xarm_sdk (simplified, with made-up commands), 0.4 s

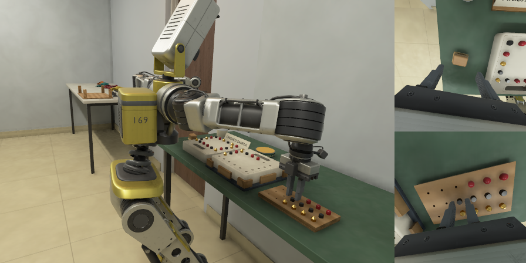R 383 -300 31, -1 1 -100, 19 -98 -1, 23. L 303 436 110, 0 0 -100, 0 -100 0, 76. Base. Camera -187 -879 429, 35 90 -27, 93 -35 5
right.set_servo_cartesian([383.1, -299.7, 31.2, -179.6, 0.3, 10.8])
right.set_gripper_position(178)
left.set_servo_cartesian([302.8, 435.9, 109.5, -179.9, -0.1, 0.0])
left.set_gripper_position(586)
base.move(0.0, 0.0, 0.0)

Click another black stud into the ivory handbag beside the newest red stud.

right.set_servo_cartesian([383.0, -299.7, 21.2, -179.7, 0.2, 10.8])
left.set_servo_cartesian([302.7, 435.9, 109.3, -179.9, -0.1, -0.1])
base.move(0.1, 0.0, 0.0)
